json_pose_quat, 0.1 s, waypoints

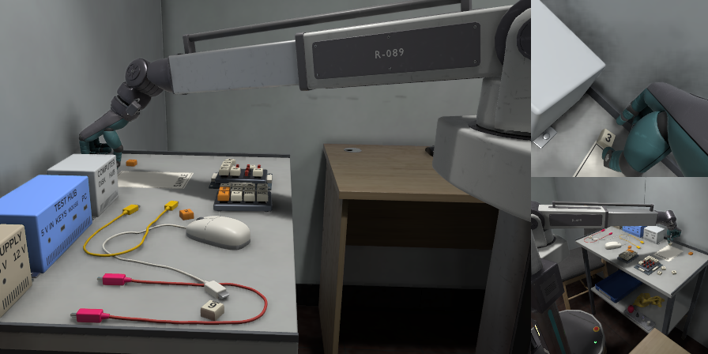R 667 -553 37, -1 0 -100, 98 -22 -1, 19, tips 15 21 122, 15 74 123, 7 36 87, -9 32 78, -19 32 71. Base. Camera 622 562 350, -28 -91 -29, -96 29 2
{"arm": {"position": [0.667, -0.553, 0.037], "rotation": [0.003, -0.781, -0.625, 0.002], "gripper": 0.019, "thumb": [0.015, 0.021, 0.122], "index": [0.015, 0.074, 0.123], "middle": [0.007, 0.036, 0.087], "ring": [-0.009, 0.032, 0.078], "little": [-0.019, 0.032, 0.071]}, "base": [0.000, 0.000, 0.000]}

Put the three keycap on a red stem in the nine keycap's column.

{"arm": {"position": [0.667, -0.554, 0.036], "rotation": [0.000, -0.781, -0.625, 0.000], "middle": [0.006, 0.036, 0.087], "ring": [-0.009, 0.032, 0.077], "little": [-0.018, 0.033, 0.071]}}
